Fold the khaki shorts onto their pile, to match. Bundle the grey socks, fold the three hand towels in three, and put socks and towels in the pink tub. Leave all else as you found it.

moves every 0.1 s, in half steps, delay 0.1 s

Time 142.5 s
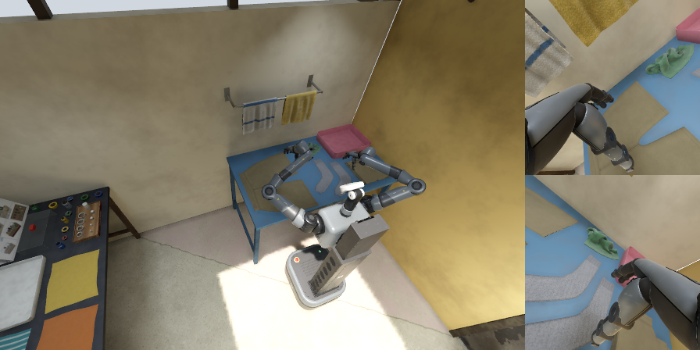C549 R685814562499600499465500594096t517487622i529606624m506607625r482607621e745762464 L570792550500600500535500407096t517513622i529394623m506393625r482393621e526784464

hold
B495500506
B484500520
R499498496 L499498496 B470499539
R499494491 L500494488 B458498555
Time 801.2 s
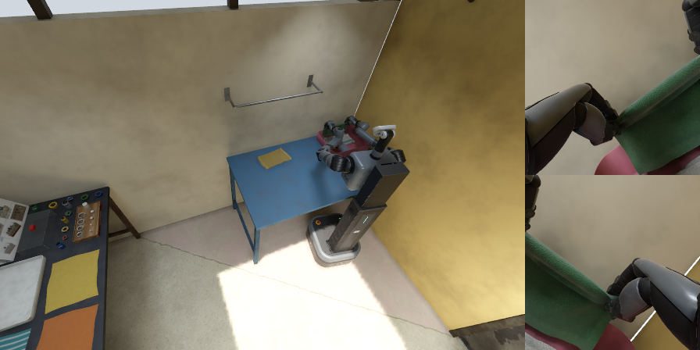C549 R722834719475579556468439573004t516534623i524553626m506555626r487549622e779816593 L675835701481579558525561425004t516465624i524445626m506443627r487452621e637813581

R510522472494500499500 L509522473494500499500
R510520472496500498500 L510520472
R510518472496500498500 L509520470497500499500
R510518472496500498500 L508516471494500499500
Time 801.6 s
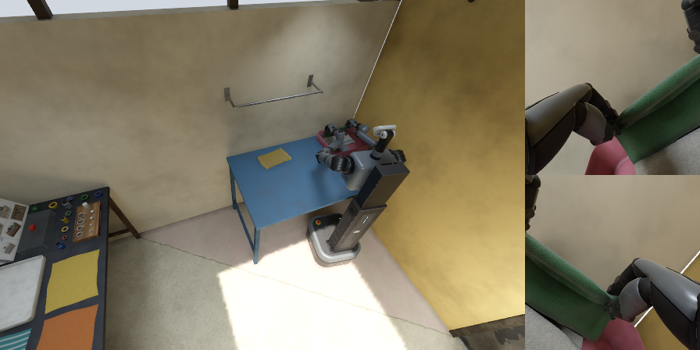C549 R724839713477581553467442574004t516534623i524553626m506555626r487549622e782818589 L677840695482581556525558423004t516465624i524445626m506443627r487452621e636816578

R510518472496500498500 L508516471494500499500
R510518472496500498500 L510518472494500499500
R510518472494500499500 L510520472494500499500
R510520472494500499500 L509518473
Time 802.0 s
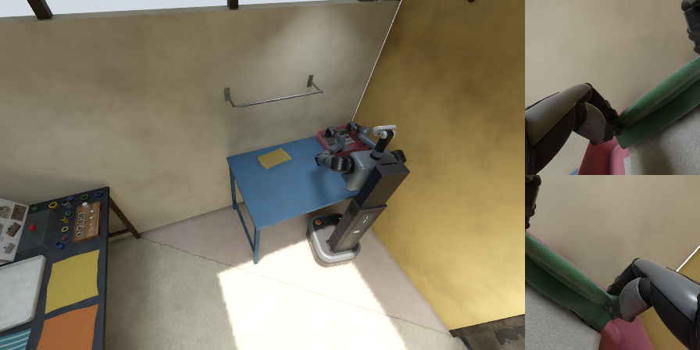C549 R726843707478583551466445576004t516534623i524553626m506555626r487549622e786821585 L679844689483583552526555421004t516465624i524445626m506444627r487452621e635820575

R510520472496498498500 L509520473494500499500
R510520472496498498500 L509520473494500499500
R510520475493500497500 L510520472494502499500
R510520475493500497500e517496486 L510522475494500499500
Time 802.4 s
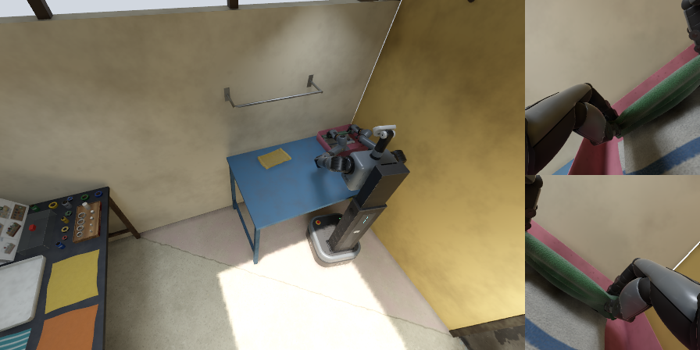C549 R729848701479585548465448578004t516534623i524553626m506555626r487549622e789822580 L681849683484586549527552419004t516465624i524445626m506444627r487452621e634823572

R508524476493500497500e517496486 L508524476493500497500
R507524478493500497500 L507522478493500497500
R507520481 L505520482494500499500e494504494
R505514485 L505514485
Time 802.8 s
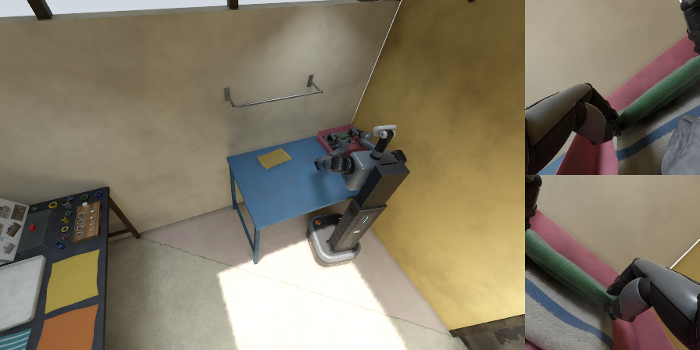C549 R731853696481588543465453581004t516533623i524552626m506555626r487549622e793822577 L683854677486588546528548417004t516465624i524445626m506444626r487452621e634826569

R503506493
hold
hold
R500500500
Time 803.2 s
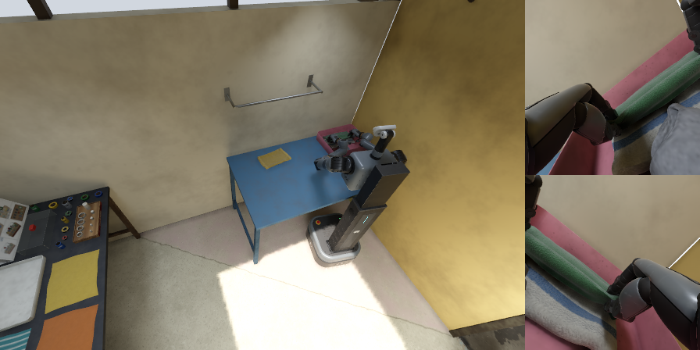C549 R731855694481588543464453581004t516533623i524552626m506554626r487549622e793822576 L684856676486588545528547416004t516466624i524445626m506444626r487452621e634826569

Rt506540481 L499500498t506459479
R501498494497500499500t504528488i499484493m500494495r499506501 L501500494497500499500t504472488i499518493m500508495r499493501
R503498491495500496500t502503498i501508500m500511499r499517501 L502498492494500499500t501498498i501494499m500491498r498483501
R503498491493500497500t501484500i502521500m500518499r497529501 L503498491493502497500t500517500i502481499m500480498r497471502
R503498491493500497500t501480501i502524499m500515499r498520500 L503498491493502497500t501520500i502478498m500481498r498479500
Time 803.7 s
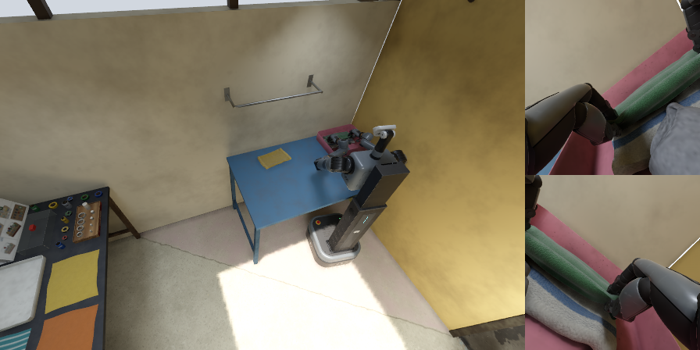C549 R732855693482589541464455582006t516534623i524555626m506558625r487555622e794821576 L684856675486589543528545415006t516466624i524444626m506441626r487446622e634827569

R503496491493500497500t501479500i502521497m500515499r499509498 L503498491493500500500t501521500i502479497m500485499r499490499
R501496490493498497500t500492500i501509499m500508500r500504498 L503496491493500500500t500508500i501491499m500494500r500495498
R501496490493498497500t500499500i500501500 L503496491493500497500t500501500i500499500m500499501
R502498492493500497500 L503498491493500497500
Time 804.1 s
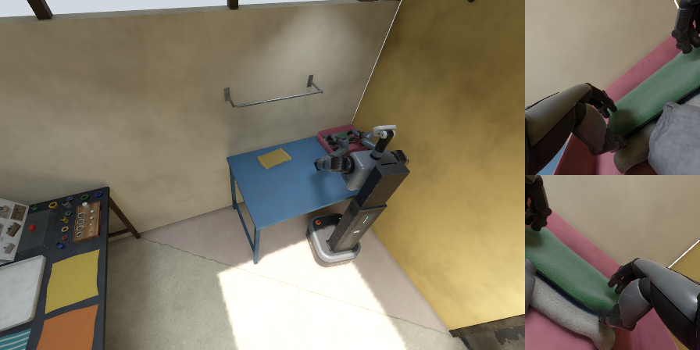C549 R733854690484592536463460584048t517514623i527580624m506577624r485574621e797818576 L685855672488592538528540413049t517486624i527420624m506422624r485425621e634827568

R502498492493500497500 L503498491493500497500m500501500
R503496491493500497500t500501500r500501500 L503498491493500497500
R502498489493500497500 L503498491493500497500
R502498489493500497500 L503498491492500498500
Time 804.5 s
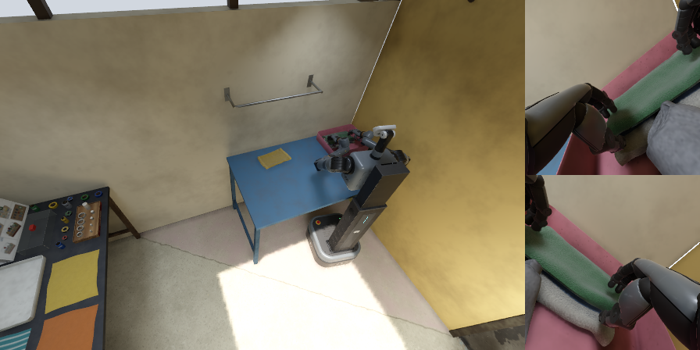C549 R733854688486594532462465586046t517515624i526578625m506578625r485577621e799816577 L685855670490594533529535411045t517485624i526422624m506423625r485422621e634827568

R503498491493500497500 L503496491493500500500
R503496491493500497500 L503496491494500499500
R503498491493500497500 L503498491493500497500e497496502
R502498492493500497500 L503498491493500497500e493492507
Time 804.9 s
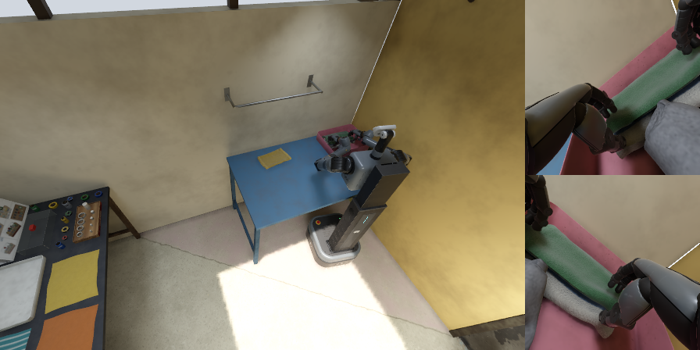C549 R734854686488596527461470587046t517516624i526578625m506578625r485578621e800814577 L686855668491595528529530409045t517485624i526422624m506423624r485422621e635828568

R502498492493500497500 L503498491493500497500e491490508
R502498492493500497500 L503498491494500499500e493492507
R503498493 L501498494496500501500e496494505
R501498497
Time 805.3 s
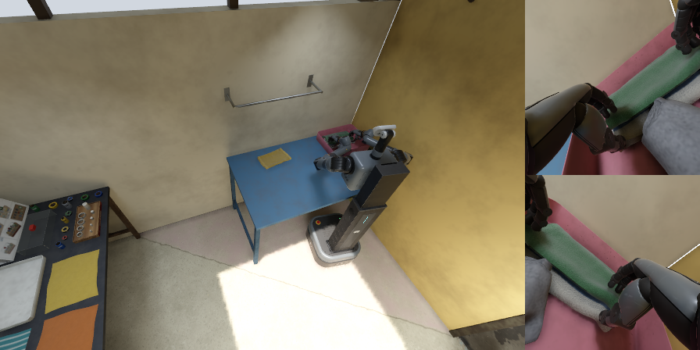C549 R735853684490597522461476589046t517516624i526578625m506578625r485578621e801811578 L687854666493597524530525408045t517485624i526422624m506423624r485422621e633826569

hold
hold
hold
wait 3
R496490505503500501500 L496488505502500499500
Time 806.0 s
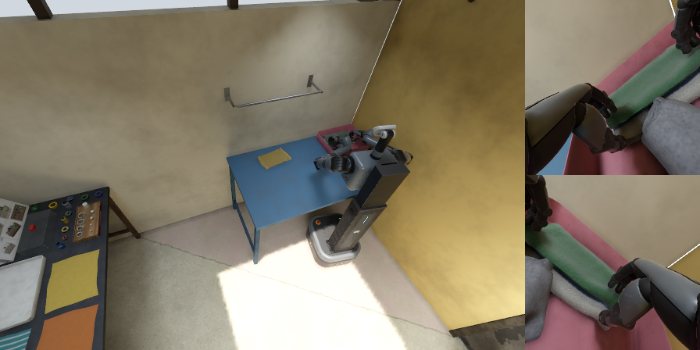C549 R735853684490597522461476589046t517516624i526578625m506578625r485578621e801811578 L687854666492597523530524408045t517485624i526422624m506423624r485422621e633825570

R493478512504500502500 L493476512504500499500
R488464515507500503500 L489464517507500503500
R485456517507500503500 L485458517507500503500e483480518
R481456515507500503500 L483456514507500503500e478478517
